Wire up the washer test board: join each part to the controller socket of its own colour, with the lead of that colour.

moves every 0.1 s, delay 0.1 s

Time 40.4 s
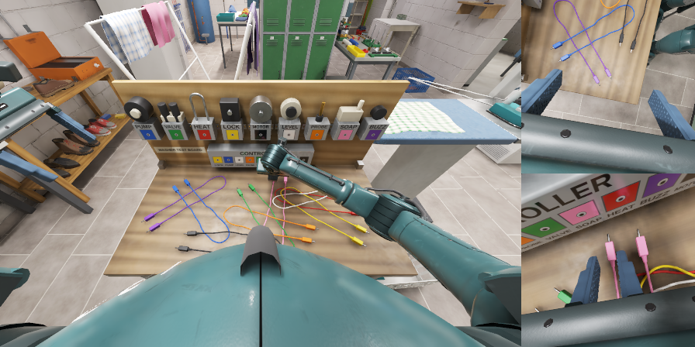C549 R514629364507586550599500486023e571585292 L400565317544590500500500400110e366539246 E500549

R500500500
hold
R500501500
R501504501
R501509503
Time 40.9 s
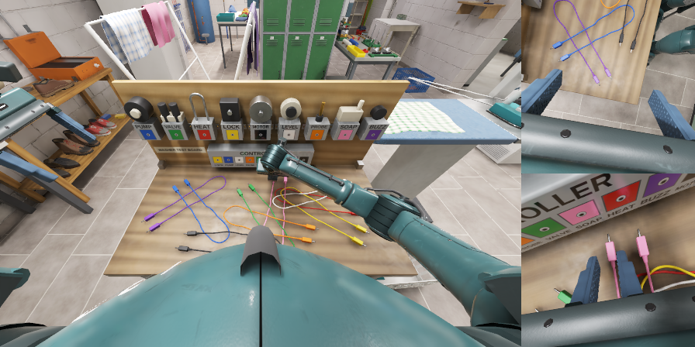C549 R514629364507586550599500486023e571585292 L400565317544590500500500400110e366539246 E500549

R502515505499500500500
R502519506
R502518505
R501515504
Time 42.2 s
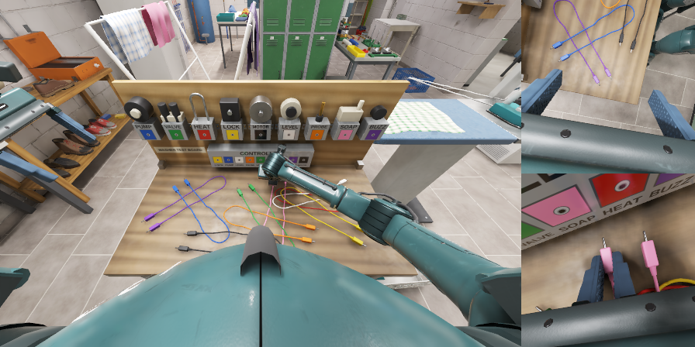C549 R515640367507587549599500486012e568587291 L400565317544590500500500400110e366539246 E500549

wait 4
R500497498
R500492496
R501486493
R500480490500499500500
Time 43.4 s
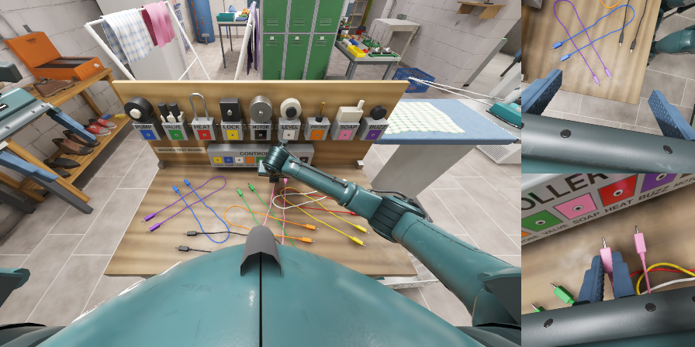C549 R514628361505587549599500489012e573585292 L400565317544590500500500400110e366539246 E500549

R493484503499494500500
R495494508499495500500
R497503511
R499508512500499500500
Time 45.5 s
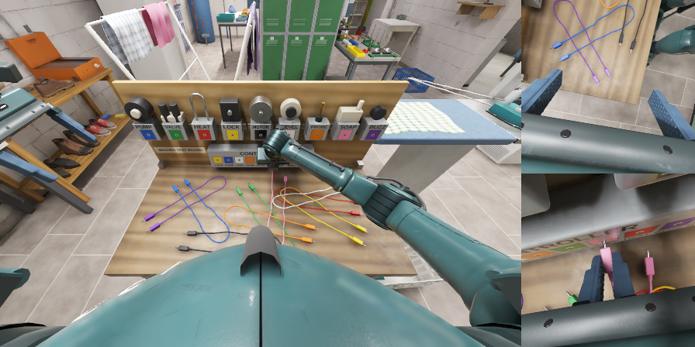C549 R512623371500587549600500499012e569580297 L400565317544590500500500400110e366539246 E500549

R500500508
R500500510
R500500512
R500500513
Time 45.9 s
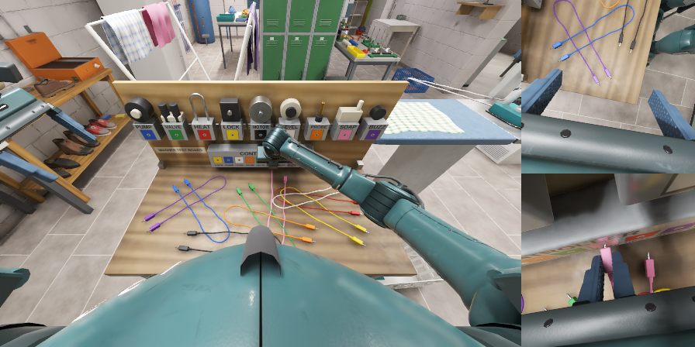C549 R512623373501588548600500499012e567580298 L400565317544590500500500400110e366539247 E500549

R500500513
R500501501500500500500
R500501501501500500500
hold
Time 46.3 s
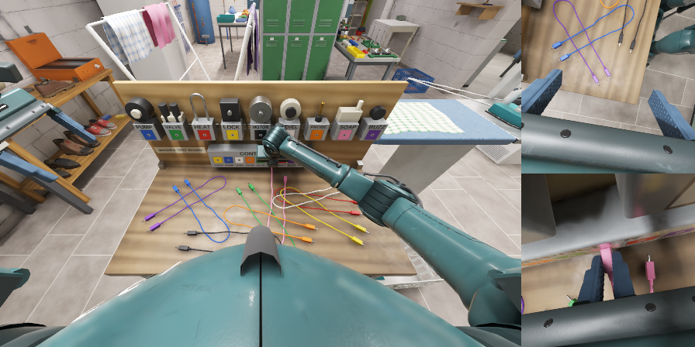C549 R512623374501588547600500499012e567579298 L400565317544590500500500400110e366539246 E500549

hold
hold
hold
R500500500501500501500
R500500498
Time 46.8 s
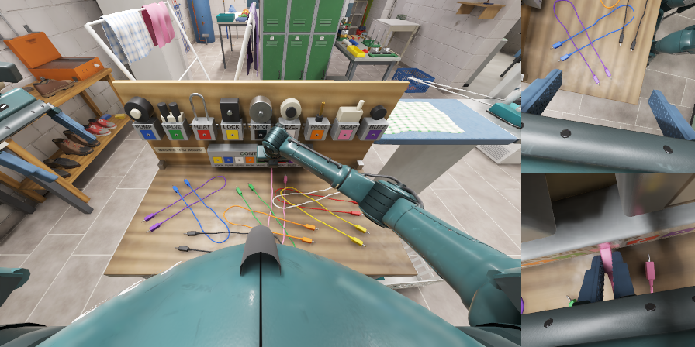C549 R512623374501588548600499499012e567579298 L400565317544590500500500400110e366539246 E500549

hold
hold
R500500499500500499511
hold
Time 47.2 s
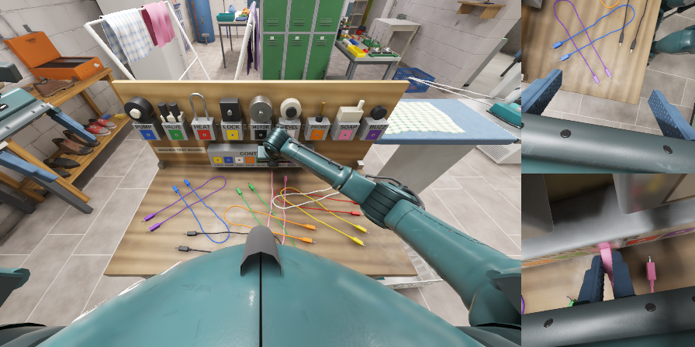C549 R512623373500587549600500499012e568580297 L400565317544590500500500400110e366539246 E500549

R500497496500499500500
R500494493
R500490489500499500500
R499486485500498500500
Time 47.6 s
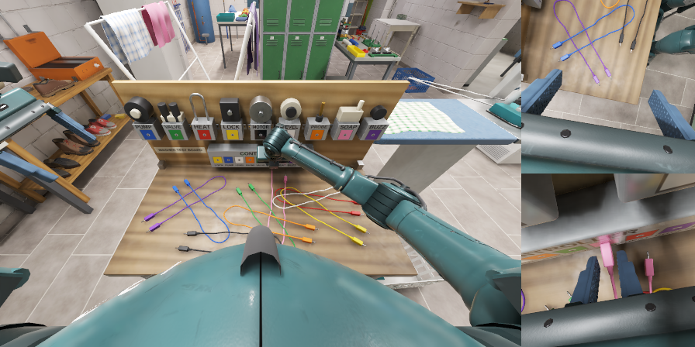C549 R512621371500587549600500500023e569580297 L400565317544590500500500400110e366539246 E500549

R497486481500495500500
R493488478500493500500
R487493477499489500500
R483498477499486500500
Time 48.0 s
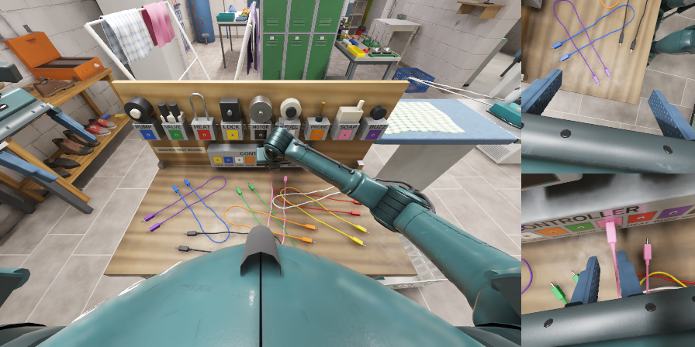C549 R509615362495587549600500509023e573581295 L400565317544590500500500400110e366539246 E500549

R479503478500484500500
R477506478500483500500
R477507479500484500500e501501499
R479509482500485500500
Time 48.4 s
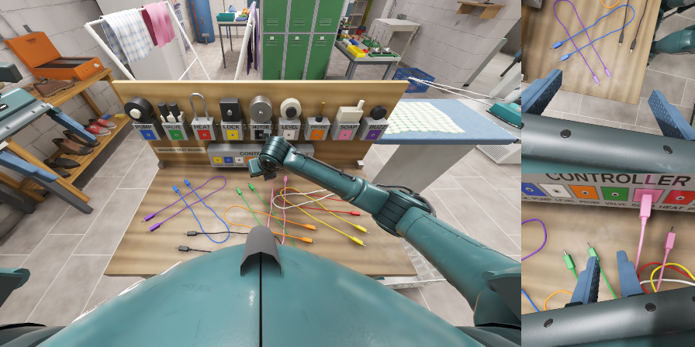C549 R500617353484587547595500533023e574582294 L400565317544590500500500400110e366539246 E500549

R484514489500487500500
R489519496500489500500
R494521503500492501500
R497521508500495501500
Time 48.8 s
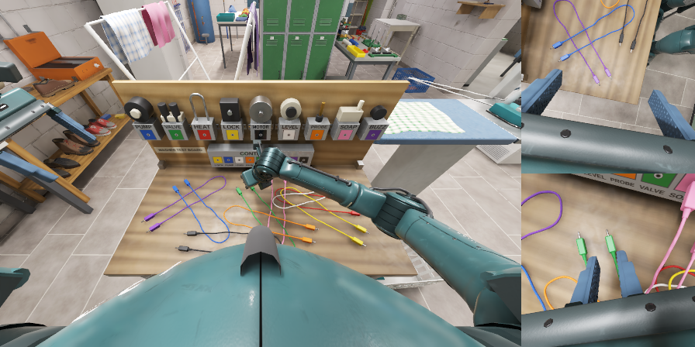C549 R494623349476587543587499550023e574583293 L400565317544590500500500400110e366539246 E500549

R499516507500497500500
R500510505
hold
hold
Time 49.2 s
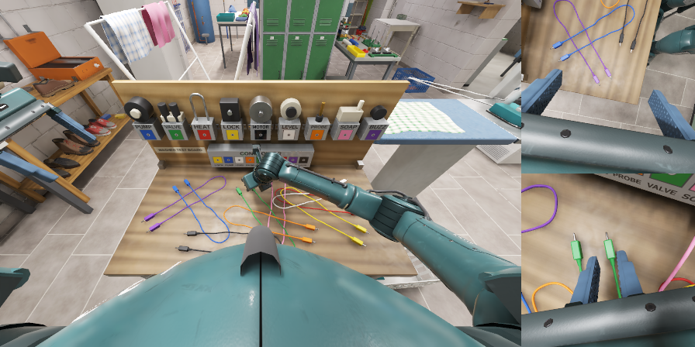C549 R493630352474587542585500553023e573585292 L400565317544590500500500400110e366539246 E500549

R500500500
hold
R500501500
R499504501
R499508503
R498513505
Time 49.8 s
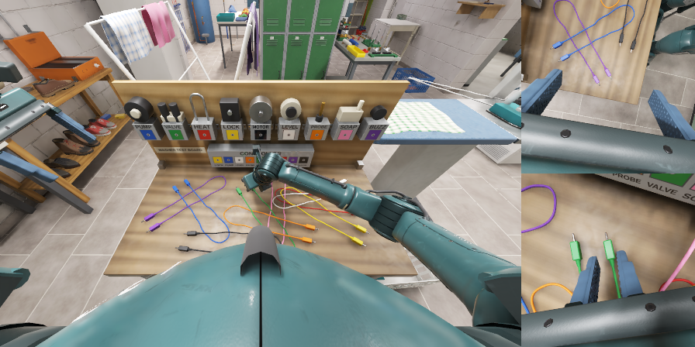C549 R493630352474587542585500553023e573585292 L400565317544590500500500400110e366539246 E500549

R497517506500500501500
R497516505
R498514503
R498510502
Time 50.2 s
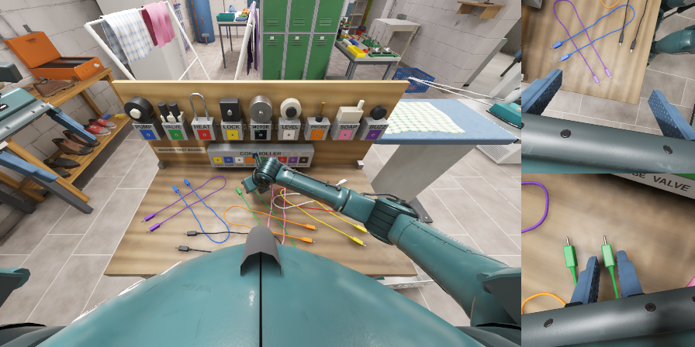C549 R492637354474587542585500553023e570587291 L400565317544590500500500400110e366539246 E500549

R499506501
R499503501
hold
hold
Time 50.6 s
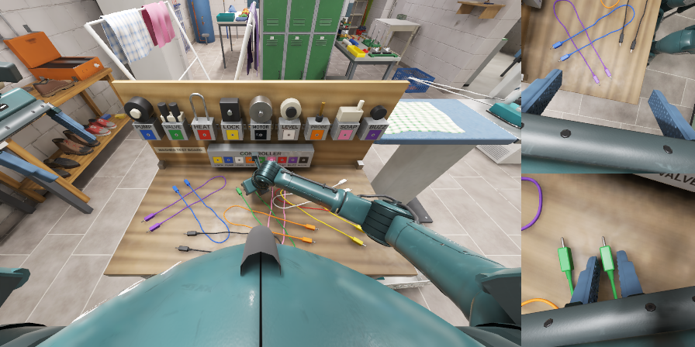C549 R492640355474587542585500553023e569587291 L400565317544590500500500400110e366539246 E500549

R500500500500500500477
hold
hold
hold
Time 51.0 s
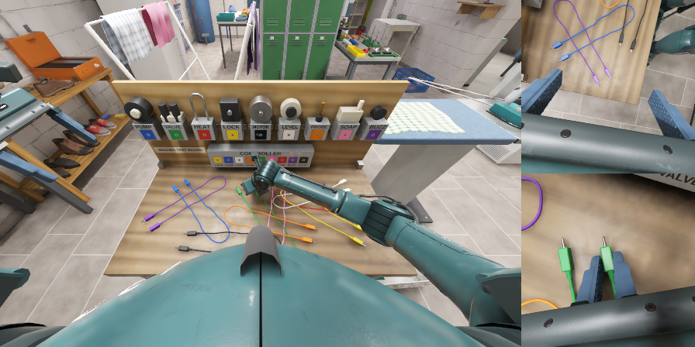C549 R492640355474587542585500553013e569587291 L400565317544590500500500400110e366539246 E500549

hold
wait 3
R500495498
R500488495501500500500
R500479491501501500500
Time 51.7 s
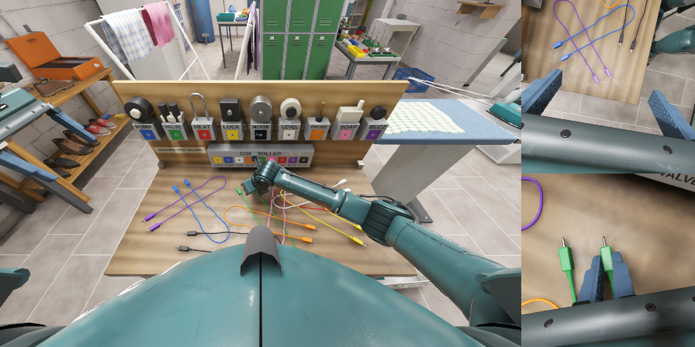C549 R492639355473587542585500553012e569587291 L400565317544590500500500400110e366539246 E500549

R501471487
R502465486500502500500e510492504
R503463487500504500500e508491506
R506469495501506500500e504492505
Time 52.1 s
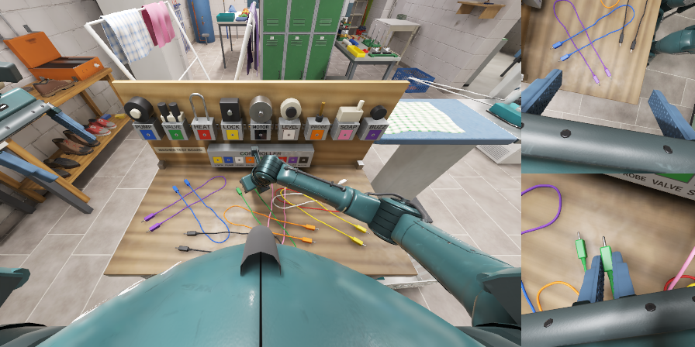C549 R492627350474586544586500551012e573586291 L400565317544590500500500400110e366539246 E500549

R508478505501509500500
R512488515500513500500
R514495522500515500500
R513500524500516500500
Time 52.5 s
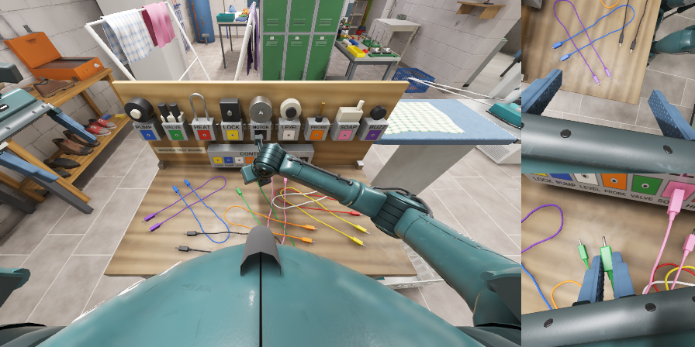C549 R496617351480586548592500539012e573583293 L400565317544590500500500400110e366539246 E500549

R510503524501517500500
R506506521501516500500
R504509518502515500500
R501511515502512500500
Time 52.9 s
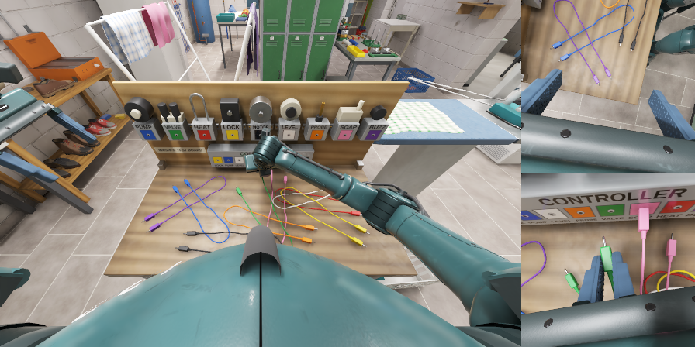C549 R500618361492586551599500515012e568583295 L400565317544590500500500400110e366539246 E500549

R500511511502508500500
R500508506502505500500
R500505503501503500500
R500503502
